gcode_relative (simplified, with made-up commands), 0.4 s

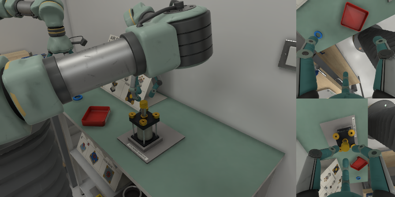R 509 -98 214, 0 0 -100, -70 71 0, 38, tips 0 -27 146, 24 14 146, -24 14 146. L 411 254 223, 0 0 -100, 0 -100 0, 142, tips 0 82 147, 71 -41 147, -71 -41 147. Base. Camera 81 -571 566, 60 63 -50, 71 -70 -3

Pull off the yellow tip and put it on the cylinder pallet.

T1 G91 G1 X0.7 Y-1.5 Z-11.1 A0.0 B0.0 C0.0 S37.8
